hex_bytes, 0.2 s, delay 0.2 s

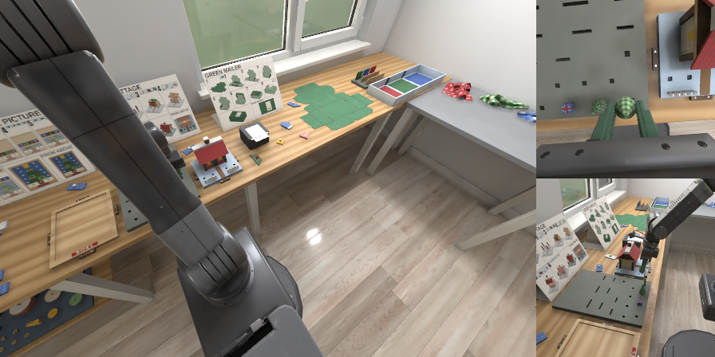R -356 584 445, -9 99 12, 84 1 55, 29. Base. Camera 706, 0 80 60, 100 0 0

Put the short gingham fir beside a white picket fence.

83DA4C7E4800800800D41800800800
